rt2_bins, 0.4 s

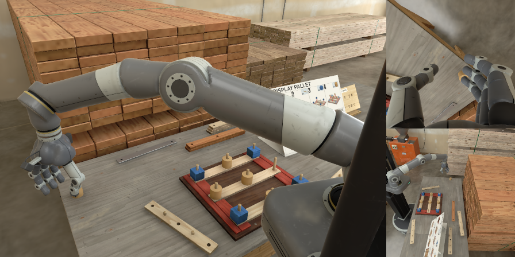R 455 659 140, 3 3 -100, 57 82 4, 56, tips 0 -41 176, 30 38 178, 0 39 179, -30 38 178. Base. Camera -277 429 701, 85 -20 -48, -23 -97 0

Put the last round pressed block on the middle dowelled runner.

0 128 128 128 128 128 128 161 128 128 128 128 128 128 128 128 128 128 128 128 196 128 128
